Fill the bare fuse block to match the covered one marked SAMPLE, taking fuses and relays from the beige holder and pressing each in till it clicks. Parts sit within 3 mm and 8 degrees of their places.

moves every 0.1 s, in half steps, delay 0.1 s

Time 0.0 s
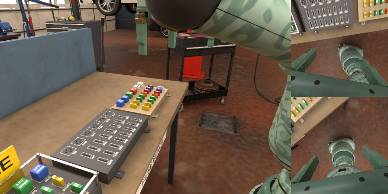C526 R569538441500600500568500573110e630484479 L508530380500600501569500573110e510498311

hold
B501499501
B503498503
B505496505
R500500500 L500500500 B508493508
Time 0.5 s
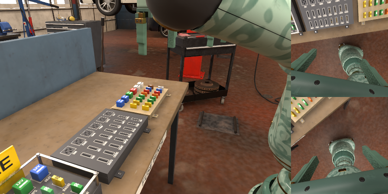C526 R569538442500600500568500573110e629484480 L508530380500600501568500573110e510498311

B511491511
B514489514
B516487516
B518485518
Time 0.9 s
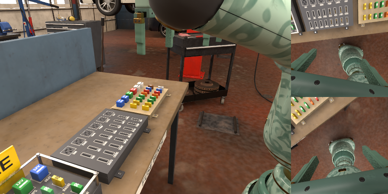C526 R565538446500600500565500576110e625484485 L506530382500600501565500576110e511498313

B520484520
B522482522
B524481524
B526480525
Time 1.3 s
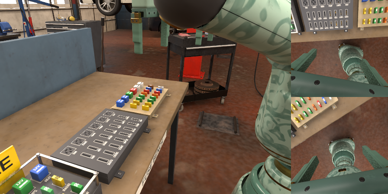C526 R558538452500600500560500580110e616484495 L504530385500600501561500579110e513498316

B527479526
B527479527
B527479527
B527478527
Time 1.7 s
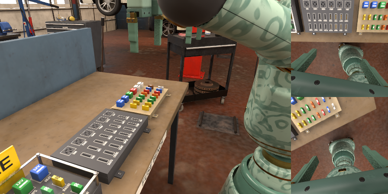C526 R549538460500600500554500584110e603484507 L500530389500600501554500584110e515498321

B527478527
B527479526
B526480525
B525480525
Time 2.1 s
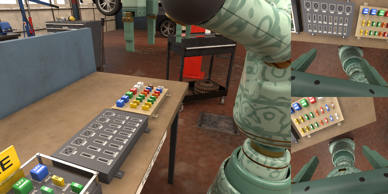C526 R539538468500600500547500588110e590484519 L496530393499600501547500588110e516498326

B524481524
B522482522
B520484520
B518486518
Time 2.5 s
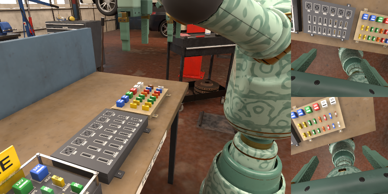C526 R531538473500600500542500591110e577484528 L493530395499600501542500591110e517498330

B516487515
B514489513
B511491511
B508494508
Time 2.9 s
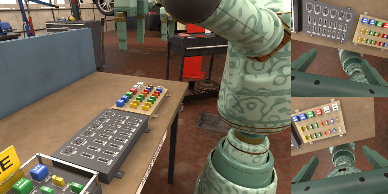C526 R524538476500600500537500593110e567484534 L490530397499600501537500593110e517498333

B505496505
hold
L502498500
hold
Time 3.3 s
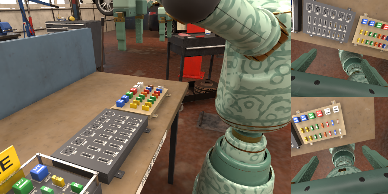C526 R522538477500600500536500593110e564484536 L489530397499600501536500593110e517498334

hold
hold
R511500513 L502498500500500500460
R523498525 L502498500500500500460
R536498540 L502498500500500500460
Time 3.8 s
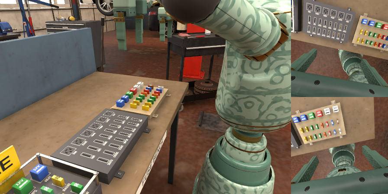C526 R522538478500600500536500593110e565484537 L489530397499600501536500593109e517498335

R546498550 L502500500500500500466
R552500556
R554500556
R554498558 L500498500
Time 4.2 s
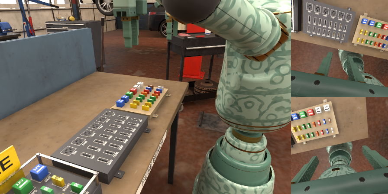C526 R532538488500600499535501593110e574485547 L489530397500600501536499593036e517498334

R554498558
R554500558
R554500558
R554498558
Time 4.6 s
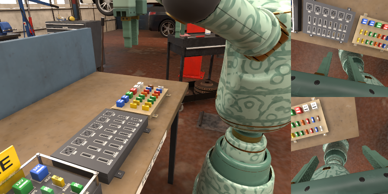C526 R543538500500600499535501594110e588487557 L489530397500600501536499593036e517498335

R552498558
R548500552
R542500546
R533498533
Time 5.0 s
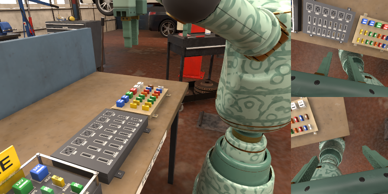C526 R554538512500600499535501594110e603492565 L489530397500600501536499593036e517498335

R521498523
R512500511
hold
hold
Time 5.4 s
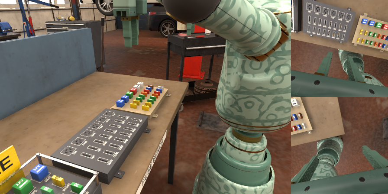C526 R559539517500600499535501594110e610495567 L489530397500600501536500593036e517498335

hold
L500500502
L494500510
L483504525498498502500
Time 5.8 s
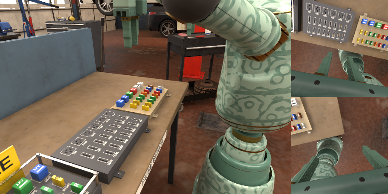C526 R559539517500600499535501594110e610495567 L489530398500600501536500593036e517498335

L470510547496498504500
L461516568494498504500
L456524590494498506500e450502586
L457536610e446516602
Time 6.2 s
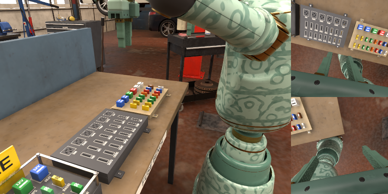C526 R559538517500600499535500594110e610495567 L483532407498600498535503594036e511497344

L463550627498500504500e449522616
Re500500500 L472562641500500504500e457534626
L486574650e464552633
L503582652504502502500e476560633
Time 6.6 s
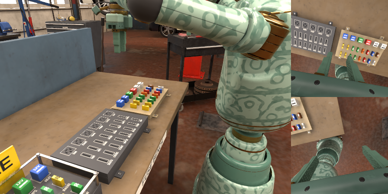C526 R559539517501600499535500594110e610494567 L475544437496600495534506594036e501501369

L520584647506502500500e491562624
L534582636506502500500e503564612
L541574620506502498500e512560601
L544564598506502498500e517552581
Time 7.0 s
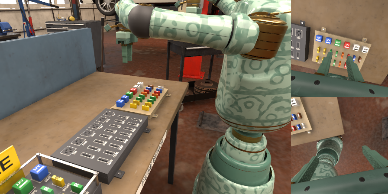C526 R559538517500600499535500594110e610495567 L479562467498600497535504594036e498513397

L541552576506502498500e517544559
L530534549506502498500e512530539
L517518525
L506506508502500500500
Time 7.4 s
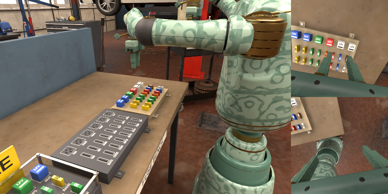C526 R559539517500600499535501594110e610494567 L487571481500600499536501593036e502522411

hold
hold
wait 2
L500516500
L502534500
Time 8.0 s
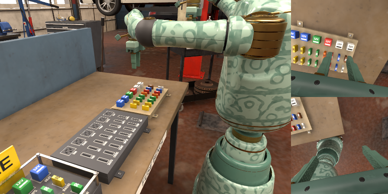C526 R559539517500600499535501594110e610495567 L487572482500600500536500593036e502523411

L502558498
L502572498
L502574498
L502564500
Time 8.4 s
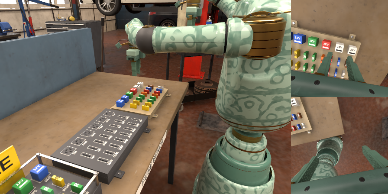C526 R559539517500600499535501594110e610495567 L487583482500600500536500593036e503530411

L500546500
L500530500
L502514498
L502504498
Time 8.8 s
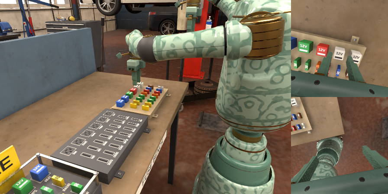C526 R559539517500600499535501594110e610495567 L487594482500600500536500593036e504536412

hold
hold
L500506500
L500516498500498500500
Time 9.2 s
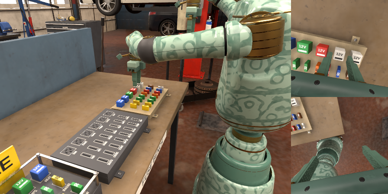C526 R559539517500600499535501594110e610495567 L487595482500600500536500593036e504537411

L502524498
L500526498
L502522500
L502514500
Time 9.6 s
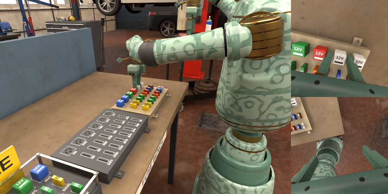C526 R559539517500600499535501594110e610495567 L487600481500600500535500594036e504540411

L500506500
hold
hold
L502498500500500500464
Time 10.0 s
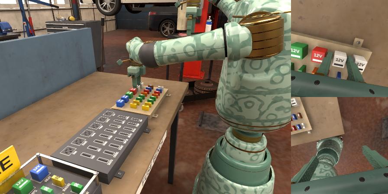C526 R559539517500600499535501594110e610495567 L487602482500600500535500594036e505541412

hold
hold
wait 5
L500498498
hold
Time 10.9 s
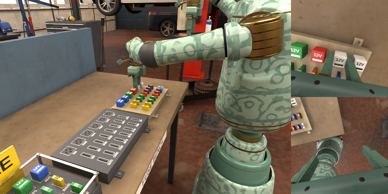C526 R559539517500600499535501594110e610495567 L487602482500600500535500594027e505541412

hold
hold
L502482500
L500462500
L498444496
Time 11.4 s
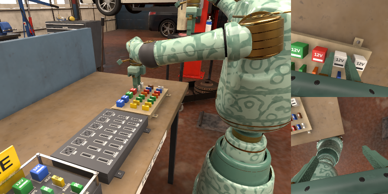C526 R559539517501600499535501594110e610495567 L487600482500600500535500594027e504540411

L497434488
L489440468
L480454443
L471472421
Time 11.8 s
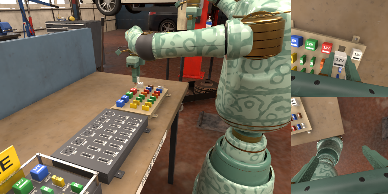C526 R559539517500600499535501594110e610495567 L486588478500600500535500594027e502533408

L466488404
L464496398
L462498398
L462500396
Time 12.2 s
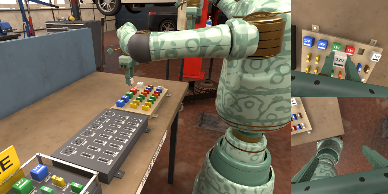C526 R559539517500600499535501594110e610495567 L479584460499600500535500594027e497531389

L462502396
L464502398
L464500398e513510423
L464498398
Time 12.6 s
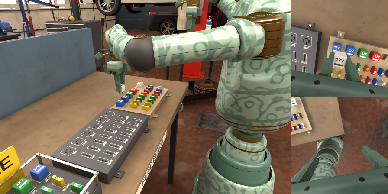C526 R559539517500600499535501594110e610495567 L470584438500600500535500594027e498531371

L462500398
L462500398
L462500398
L464500400
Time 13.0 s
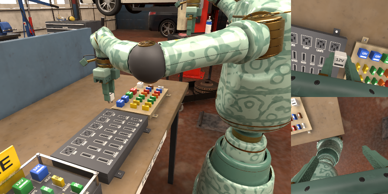C526 R559539517500600499535501594110e610495567 L462584416500600500535500594027e502532355

L464500400
L464498400500500500500
L464498398
L462498398
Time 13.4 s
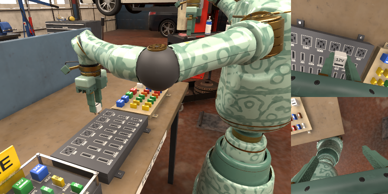C526 R559539517500600499535501594110e610495567 L454584395500600500535500594027e506532345

L462500400
L466504404
L468510411
L475520429
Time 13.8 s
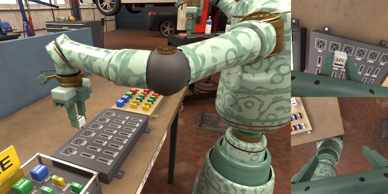C526 R559539517500600499535501594110e610495567 L447584376500600501535499594027e510532339

L482530449
L491532474
L496526490
L500514498
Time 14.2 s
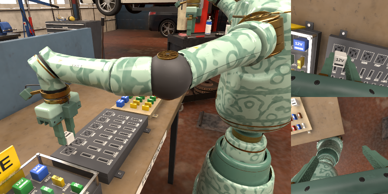C526 R559539517500600499535501594110e610495567 L442591362500600501535499594027e510535339

hold
hold
hold
L498504500
L498510500
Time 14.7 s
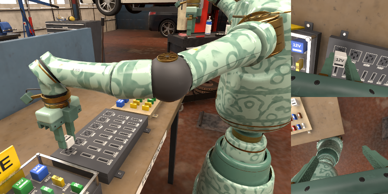C526 R559539517500600499535501594110e610495567 L441593362500600500535500594027e510535339

L500516500
L500518500
L500520500
L504524500
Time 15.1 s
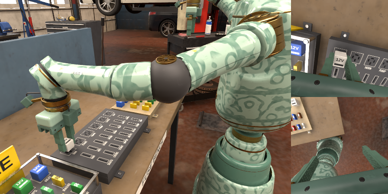C526 R559539517500600499535501594110e610495567 L441595361499600500535500594027e510537339

L504522500500500498500
L502522500
L502516500
L504504500
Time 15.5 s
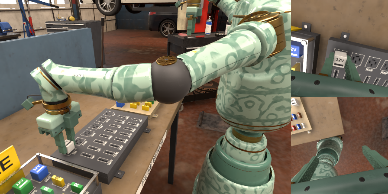C526 R560539517500600499535501594110e610495567 L441597361499600500535500594027e510537340

L504498500
L504496500
hold
hold
L502496500500500498510
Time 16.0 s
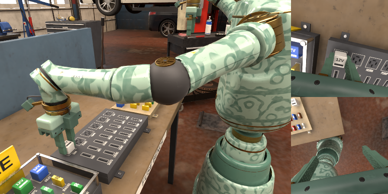C526 R559539517501600499535501594110e610495567 L441598361500600500535500594027e510537340

L502498500500500498509
hold
L502498500
L502484500
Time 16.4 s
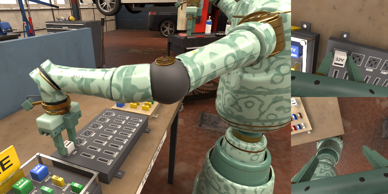C526 R559538517500600499535501594110e610495567 L441597362500600500535499594036e510537340

L502468500
L504456506
L507452518
L514462541
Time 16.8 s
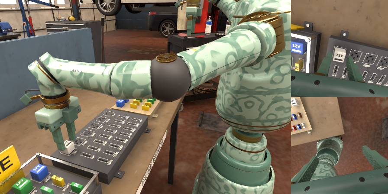C526 R559539517500600499535501594110e610495567 L441592362500600500535499594036e510535339

L525476565
L532488583
L536494594
L536498600
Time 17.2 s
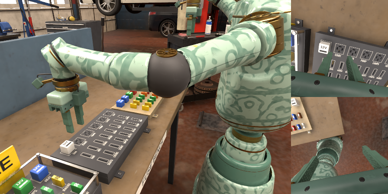C526 R559539517501600499535501594110e610495567 L446586375500600500535500594036e509533340

L538500600
L538500600
L538500598
L538498598
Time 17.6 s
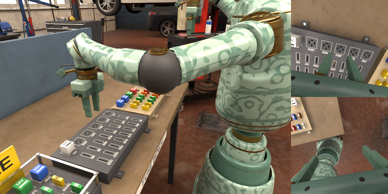C526 R559539517501600499535501594110e610495567 L454586396500600500535500594036e506534346

L538498598
L538500600
L538502598
L536506594
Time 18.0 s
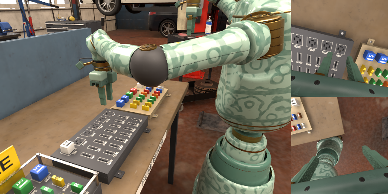C526 R559539517501600499535500594110e610495567 L462586417501600500535500594036e501534357

L532514585
L525524569
L520532549502500502500
L511532524
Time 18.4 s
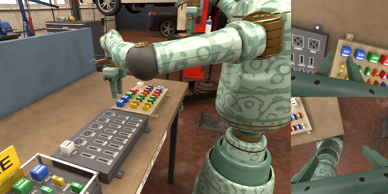C526 R559539517500600499535501594110e610495567 L469589435501600500535500594036e498535369

L506526508
hold
L500502500
hold
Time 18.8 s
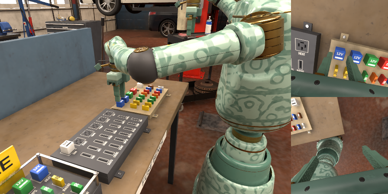C526 R559539517500600499535501594110e610495567 L470594439500600500535500594036e499539372

hold
L502508500
L500516500
L500524498
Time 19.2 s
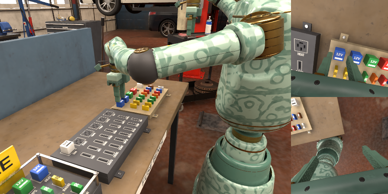C526 R559539517500600499535501594110e610495567 L470596439500600501535499594036e499539372

L500528498
L502524500
L502514500
hold
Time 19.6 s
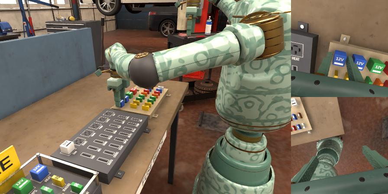C526 R559539517500600499535501594110e610495567 L470601439500600500535500594036e500542372

L500500500
L500500500500500500464
hold
hold
